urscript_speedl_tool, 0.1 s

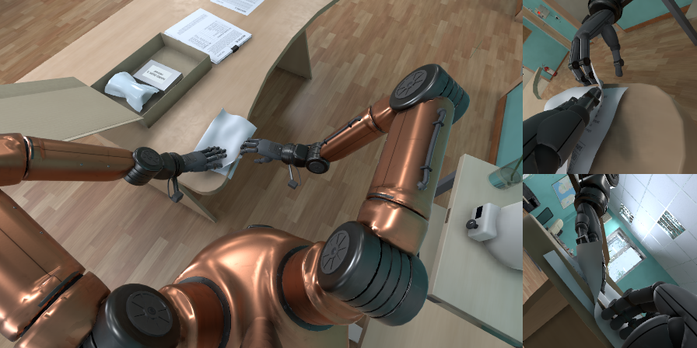R -36 671 395, -64 74 19, -71 -67 20, 45, tips 12 11 104, 18 69 105, 3 69 105, -10 68 102. L -177 668 335, 5 100 6, -74 7 -67, 25, tips 46 -87 62, 22 -120 81, 5 -130 84, -15 -121 82. Camera 1401, 0 90 44, 100 0 0

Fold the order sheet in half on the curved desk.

speedl(in_tool([-0.001, 0.002, 0.038, -0.64, -0.01, 0.00]), a=5) # right
rq_move(120) # right
set_thumb([0.000, 0.000, 0.000]) # right
set_index([0.000, 0.000, 0.000]) # right
set_middle([0.000, 0.000, 0.000]) # right
set_ring([0.000, 0.000, 0.000]) # right
speedl(in_tool([0.000, 0.000, 0.000, 0.00, 0.00, 0.00]), a=5) # left
rq_move(224) # left
set_thumb([0.000, 0.000, 0.000]) # left
set_index([0.000, 0.000, 0.000]) # left
set_middle([0.000, 0.000, 0.000]) # left
set_ring([0.000, 0.000, 0.000]) # left
